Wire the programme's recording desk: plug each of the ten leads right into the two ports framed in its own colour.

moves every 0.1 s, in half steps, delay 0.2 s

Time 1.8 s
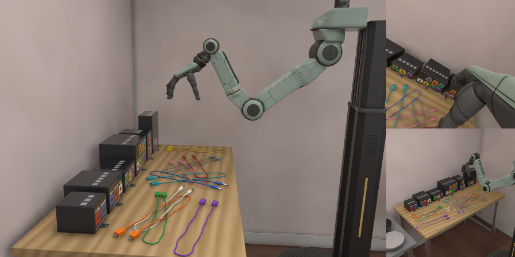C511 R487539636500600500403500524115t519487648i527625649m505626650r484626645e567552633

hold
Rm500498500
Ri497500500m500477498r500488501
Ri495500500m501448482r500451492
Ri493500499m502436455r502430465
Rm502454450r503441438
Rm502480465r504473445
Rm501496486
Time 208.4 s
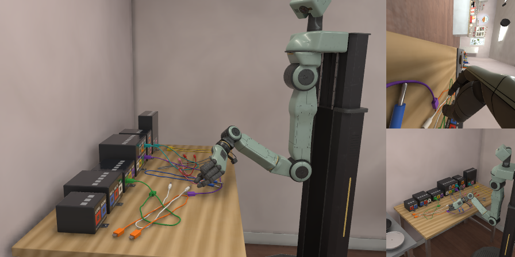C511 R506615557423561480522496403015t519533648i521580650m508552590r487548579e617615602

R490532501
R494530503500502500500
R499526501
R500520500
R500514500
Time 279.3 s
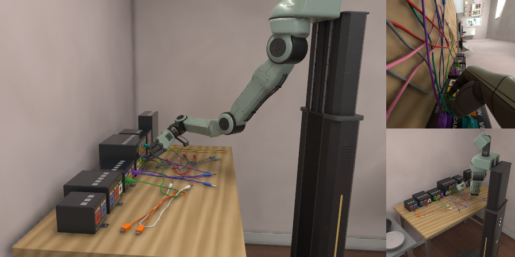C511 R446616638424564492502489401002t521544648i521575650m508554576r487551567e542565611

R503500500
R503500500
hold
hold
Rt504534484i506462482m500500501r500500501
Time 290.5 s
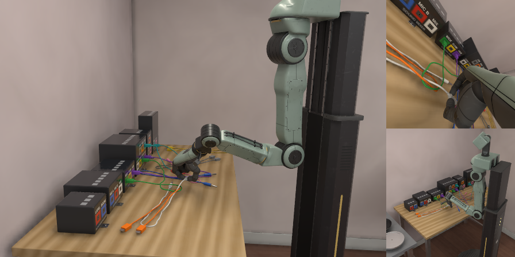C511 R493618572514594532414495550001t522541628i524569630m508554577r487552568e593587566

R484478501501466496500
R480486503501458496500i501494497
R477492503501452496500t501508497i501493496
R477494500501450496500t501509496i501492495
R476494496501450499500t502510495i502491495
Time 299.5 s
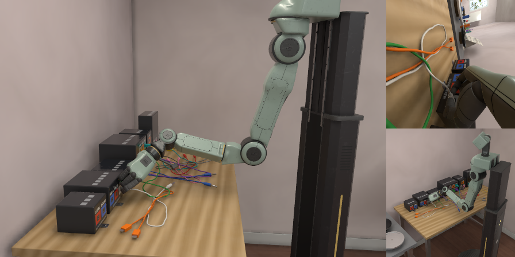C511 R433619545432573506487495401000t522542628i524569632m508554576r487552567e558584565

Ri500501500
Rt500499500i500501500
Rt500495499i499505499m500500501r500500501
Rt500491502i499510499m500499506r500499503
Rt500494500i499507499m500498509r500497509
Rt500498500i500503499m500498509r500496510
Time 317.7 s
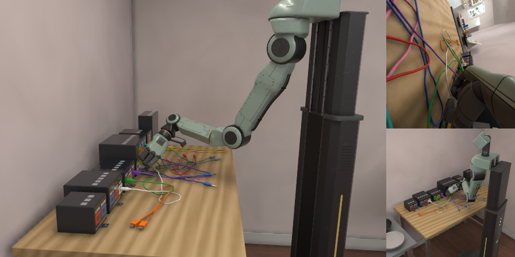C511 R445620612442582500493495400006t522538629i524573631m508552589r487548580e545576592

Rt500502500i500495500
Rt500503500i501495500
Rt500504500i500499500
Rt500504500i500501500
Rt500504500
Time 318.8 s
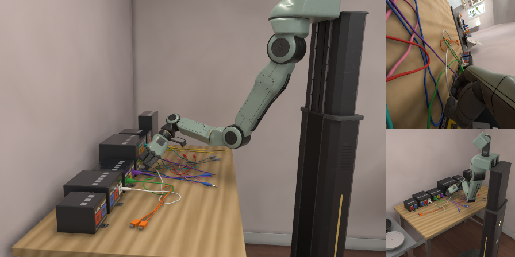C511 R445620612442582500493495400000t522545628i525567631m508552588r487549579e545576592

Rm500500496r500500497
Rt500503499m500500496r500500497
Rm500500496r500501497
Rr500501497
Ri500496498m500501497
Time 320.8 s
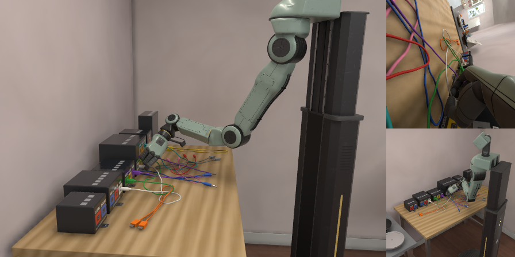C511 R444620612442582500493495400000t523546628i525565630m508554576r487552567e544575592

R482500501
hold
hold
R484498504
R489498503
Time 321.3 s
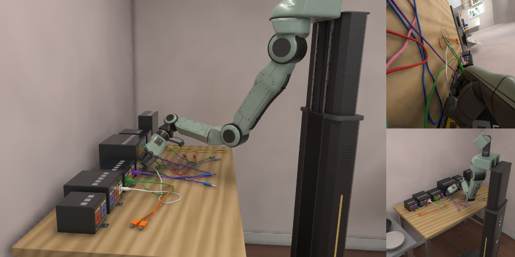C511 R443620612442582500493495400000t524546627i525565629m508554576r487552567e543574593

R494498503
R497498503
R500498500
R501498501
hold
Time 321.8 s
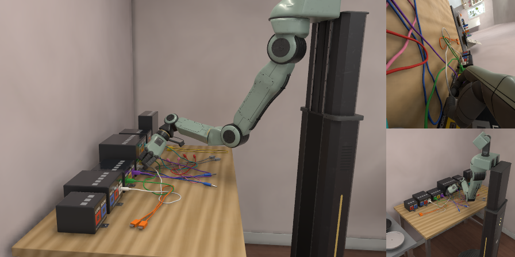C511 R443620612442582500493495400000t523546628i525565630m508554576r487552567e544575592

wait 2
Rt500505496i501495496m500499503r500499503
Rt500496500i500504499m500499507r500499506
Rt499489502i498511500m500497510r500496509
Rt499488503i498512501m500498507r500497508
Rt500492501m499500507r500499506
Rt500497499i500503500
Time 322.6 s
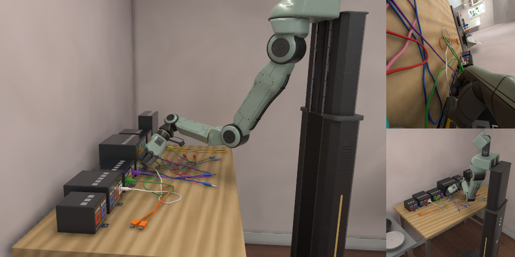C511 R443620612442582500493495400000t523542628i524570630m508552582r487550573e544575592

Rt500500499
R503498497i500499500m500501501r500500501
R517484497
R531468497501502499500
R551454497500506497500
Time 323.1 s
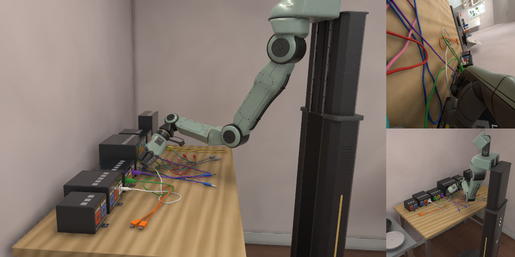C511 R444620612442582500493495400012t522535629i523578630m508552589r487549579e544575592

R564446498499514496500
R566454504497534492500
R564470510497552489500
R554486514494560486500
R544498515493562484500
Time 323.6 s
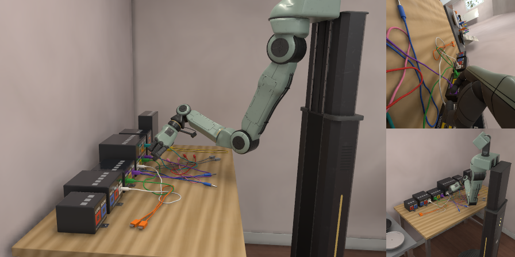C511 R458608613446584508478496402012t522535629i523578631m508552589r487548580e555581586

R534504517493564487500
R528506520491564489500
R527506521489564489500
R524506521489564492500
R521506521489564492500
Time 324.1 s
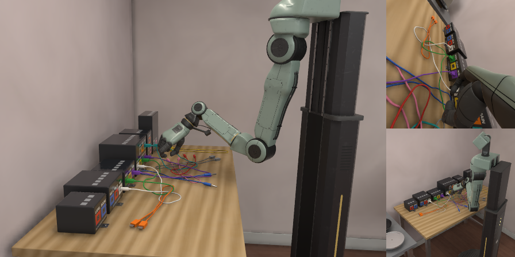C511 R471607618469591528426496432011t522535629i523578631m508552589r487548580e569586575

R520506523487564493500
R517506525487564496500
R517506525486564497500
R517506525486564500500
R517506525486564503500
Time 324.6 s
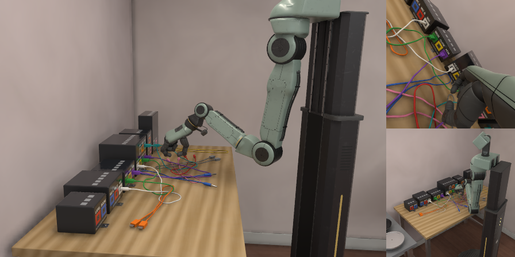C511 R478609626496596526400497495011t522535629i523578631m508552589r487548580e574587570

R517506525487564504500
R516506527487564504500
R514508525487564507500
R514508525489564509500
R517508525490564510500
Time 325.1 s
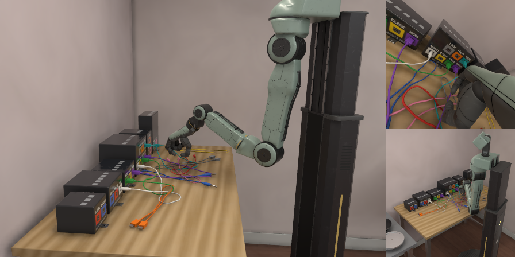C511 R483611632505599513413498549011t522535629i523578631m508552589r487548580e575587569

R516506527492564511500
R514506525493564513500
R513508524493564513500
R514508523494564514500
R511506523499564516500
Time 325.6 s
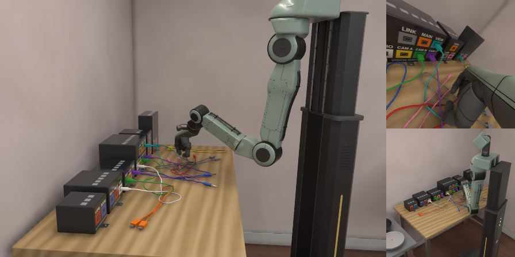C511 R487613639498600501458498591011t522535629i523578631m508552589r487548580e573587569

R510506521500562514500
R509508523500562514500
R506508523503564514500
R503508523506564514500
R500508520507564513500
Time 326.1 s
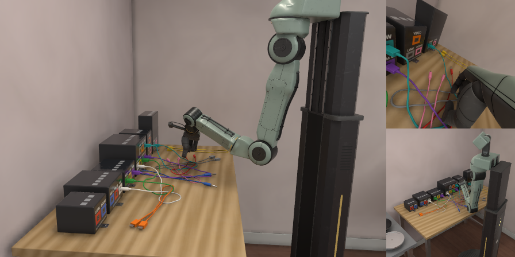C511 R490615646483598505525499597011t522535629i523578631m508552589r487548580e567586572

R496508521509564514500
R490508521510564513500
R483508523510564510500
R469506523511558508500
R455506520511552506500
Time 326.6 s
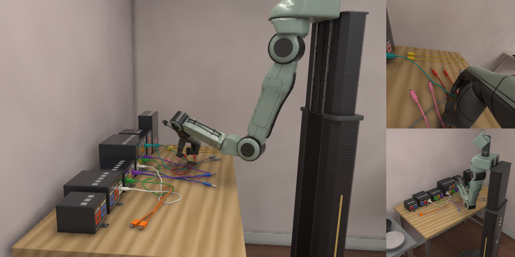C511 R489617652479595523572499569011t522535629i523578631m508552589r487548580e557583577

R445504516507536504500
R436500510503516503500
R443500506500506500500
R459498504
R476498501
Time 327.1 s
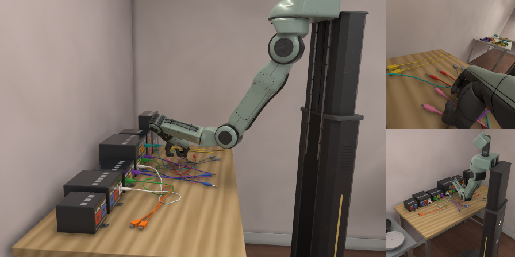C511 R476619658486591539594499535011t522535629i523578631m508552589r487548580e535572585

R492500500
hold
hold
R499506507
R496514513
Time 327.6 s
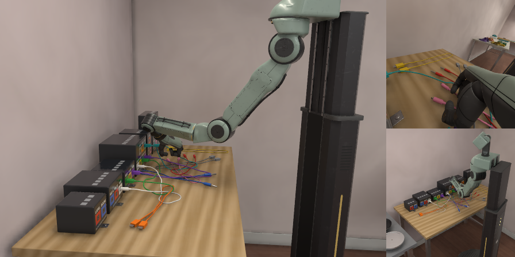C511 R470619658487591538594499534011t522535629i523578631m508552589r487548580e529568587

R493520518500498503500
R492522523
R493524521
R493524518
R496524513
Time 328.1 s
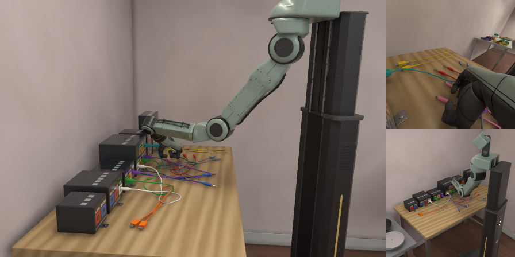C511 R469623662486591538594500535011t522535629i523578631m508552589r487548580e527566589

R499520507
R501516501
R500510500
R499506499
hold
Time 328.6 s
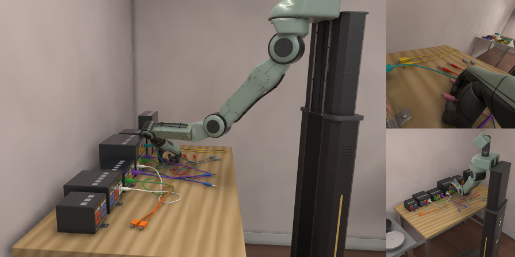C511 R468629665486591538594500535011t522535629i523578631m508552589r487548580e524564592

hold
hold
Ri500499500
Rt500504500i501495500
hold
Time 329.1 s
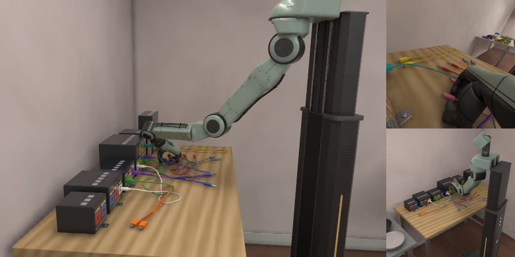C511 R468629665486591538594500535011t522535628i523578631m508552589r487548580e524564592

Ri501495500
Ri500495500
Ri500495500
Rt499502500i500495500
Rt499503500i500495500
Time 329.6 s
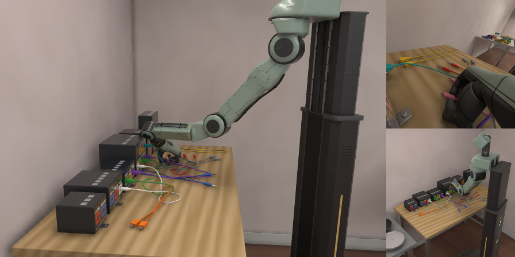C511 R468629665485591538594500535004t523539628i524572631m508553589r487548580e524564592

Rt499499500i500499500
Rt500503499i501496498m500500499r500500499
Rt500507497i501493496m500500496r500500496
Rt501509497i502491496
Rm500500496r500500496
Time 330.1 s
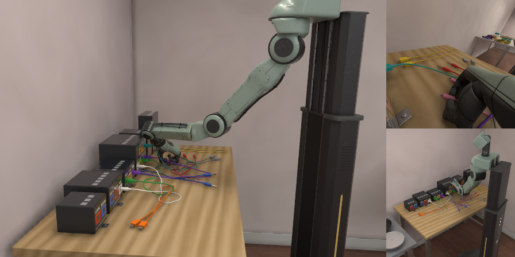C511 R468629665486591538594500535001t523540628i525567630m508553589r487548579e524564592

R501502499t501509497m500500496r500500497
R501500499i501492496m500500496r500500497
R500496500m500500496r500500497
R500490500t500508497m500500496r500501497
R500484500t500505498i500495498r500501497
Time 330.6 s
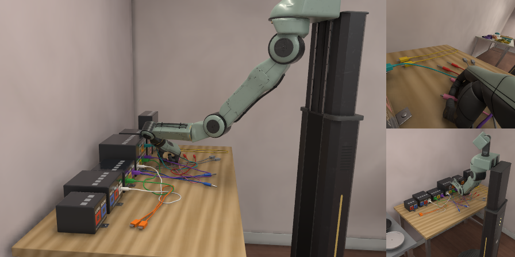C511 R468629665485591538594500535000t523541628i525566630m508553582r487549574e525564591

R501478499t500504499i500496499m500500497r500501497
R501476499i501496498m500501498r500501498
R500474500r500501498
R501476501r500501499
R501480501
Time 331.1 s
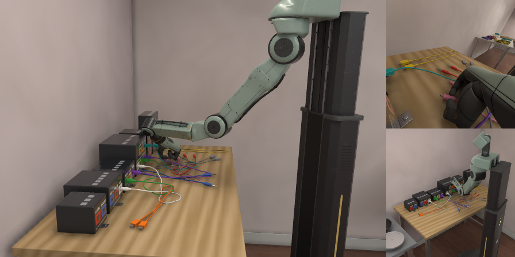C511 R468624665485591538594500535000t522541629i525567631m508553577r487550569e525564591

R500484500
R500488500
hold
R499498501
hold
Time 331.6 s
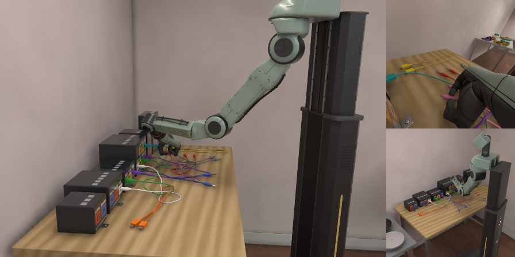C511 R468619665485591538594500535000t522540629i525567631m508554577r487551568e526565591

hold
hold
R503492503500492500500
R506484508500484500500t502506497i501494497
R509486517500476500500t502507497m500500499r500501500
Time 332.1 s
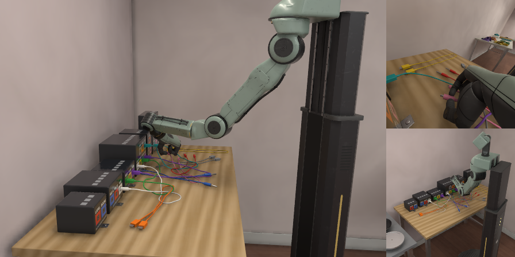C511 R468619665485591538593500536000t522540629i525567631m508554577r487551568e526565591

R511492525499468499500
R513496530499460499500i501494497r500501499
R510498533500454500500t501508497i501493497
R506500531500450500500
R499502530500450500500t501509496i501492496
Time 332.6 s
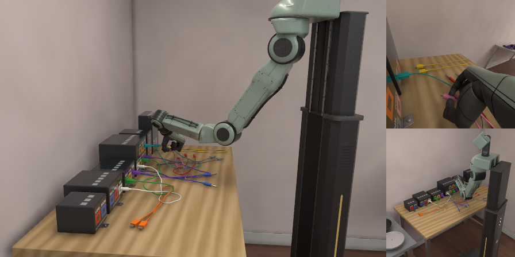C511 R470616671476592531579500562000t523541629i525566631m508554576r487552568e535571589

R492506528500452500500t501510495i502491494
R486508528500452500500t501512495i502489494
R482508527500456500500t501513494i502488493
R483508523500460500500t502514493i502487493
R482508518500466500500
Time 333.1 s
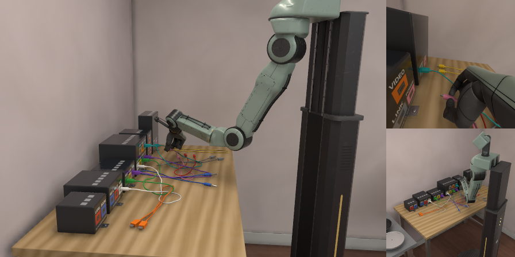C511 R467618679465593514538500592000t522541629i525566631m508554576r487552567e547577590

R482508516500474500500
R480508511501484501500
R483508506501492501500
R489506500t501510495i502491495
Rt501507497i501494497m500501499
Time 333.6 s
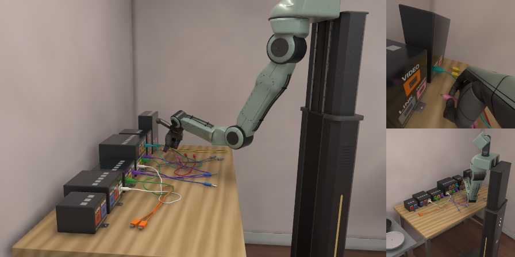C511 R462620683463593507518500598000t522541629i525566631m508554576r487552567e548576593

hold
hold
R489500503499498499500t501507497
R476498504
R467496504500498497500
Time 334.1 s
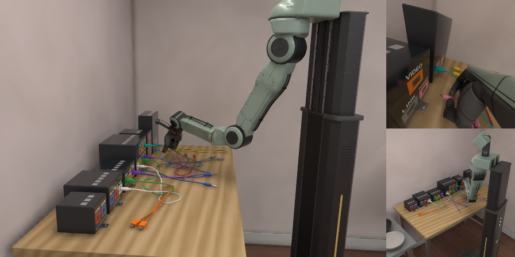C511 R461620683463593507517500598000t522541629i525566631m508555575r487552567e547576593

R467498504
R470498504
R476500501
R483498500
R490498501
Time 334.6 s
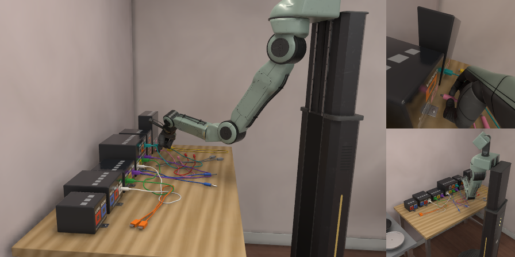C511 R452620684464593506516500599000t522541629i525566631m508555575r487552567e540571597

hold
R500500500499500499500
hold
hold
hold
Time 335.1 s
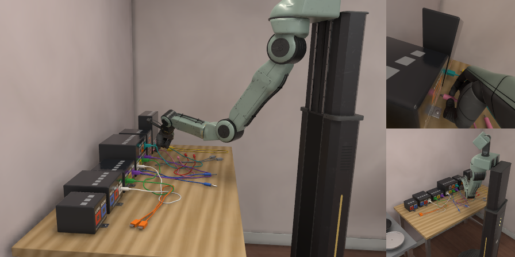C511 R451620684465593506516500599000t522541629i525566631m508555575r487552567e538570598

R499500501501498501500
R497500500501496501500
R497500500
R496500501
R494500500
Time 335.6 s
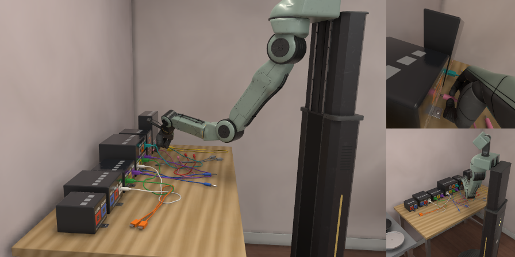C511 R450620684464593506515500599000t522541629i525566631m508555575r487552567e539570598

R494500500
R494498500
R494498500
R494500500
Rt501508496i502492496m500500501
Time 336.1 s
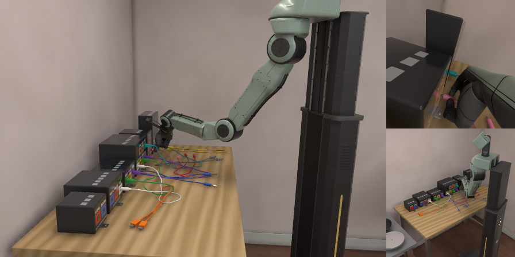C511 R449620684464593505515500599000t522541629i525566631m508555575r487552567e538570598

Rt501510496i502491495
Rt502511495i502490494
Rt502514493i502487492
R494498500500500497500t503520489i503481488r500499501
R490496499500500494500t504522488i504480487
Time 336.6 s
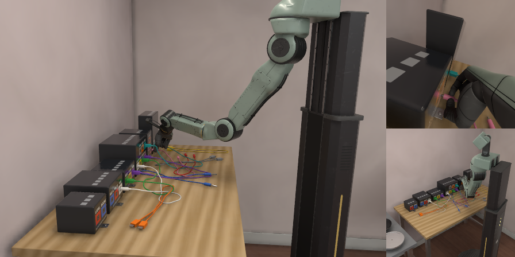C511 R449620684464593505515500599000t522541629i525566631m508555576r487552567e537569598

R490496499500504497500
R492500497501508504500i504479486r500501500
R493502499501502510500t504522487
R493502501501492510500
R490498504499488501500
